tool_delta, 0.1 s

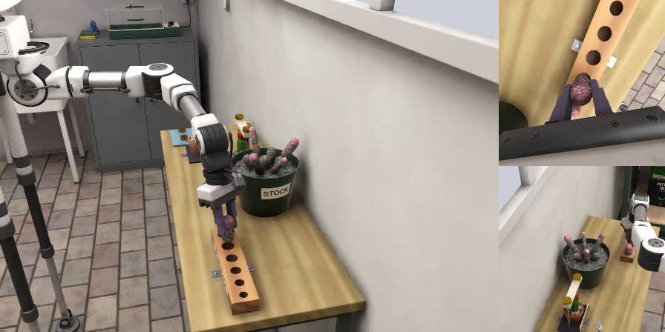R -55 622 908, 13 98 -12, -64 -1 -77, 29. Camera 1455, 0 45 89, 100 0 0

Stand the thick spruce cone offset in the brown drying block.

R495500520500498500497
